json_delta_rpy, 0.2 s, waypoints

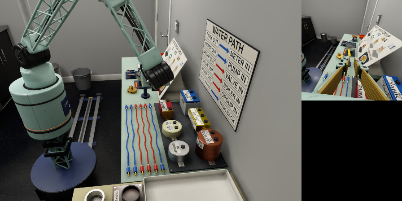R 672 -192 189, 1 87 -50, 100 -1 0, 20. Camera 554 -1172 701, 10 83 -55, 99 -12 0

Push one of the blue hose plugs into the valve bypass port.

{"arm": {"position": {"x": 0.0, "y": 0.0, "z": -16.0}, "rotation": {"roll": -0.6, "pitch": 0.1, "yaw": -0.5}}}
